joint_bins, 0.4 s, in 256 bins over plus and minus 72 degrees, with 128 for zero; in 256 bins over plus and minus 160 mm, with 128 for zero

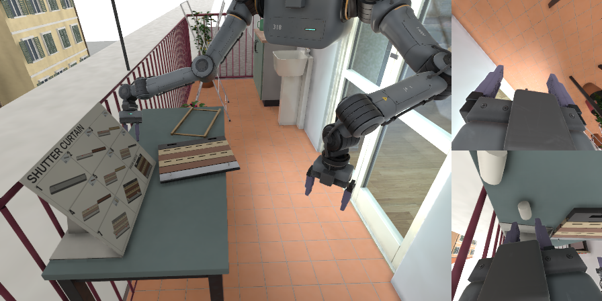R joints 41 6 66 53 8 -86 54, 564 -506 59, 41 39 -82, -83 54 -15, 35. L joints 48 48 -60 85 -84 -26 118, 470 330 98, 0 0 -100, 0 -100 0, 94. Torso joints 550. Base. Camera 1091 464 639, -65 -53 -54, -62 79 -3

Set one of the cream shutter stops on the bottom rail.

128 128 128 127 128 129 128 94 128 128 128 128 128 128 128 255 128 128 128 128
